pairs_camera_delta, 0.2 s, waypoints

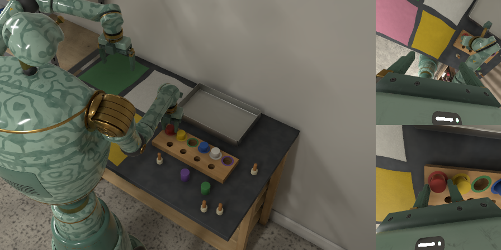R -77 13 1807, 0 67 74, 96 20 -18, 43. L -264 -234 1579, 0 67 75, 94 26 -24, 110. Base. Camera 1413, 0 -66 -75

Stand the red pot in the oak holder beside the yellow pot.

R: position x=+0 y=-1 z=+0 grip=+1 | L: position x=+0 y=+0 z=-1 | base forward=+0 left=+0 turn_left=+0.0
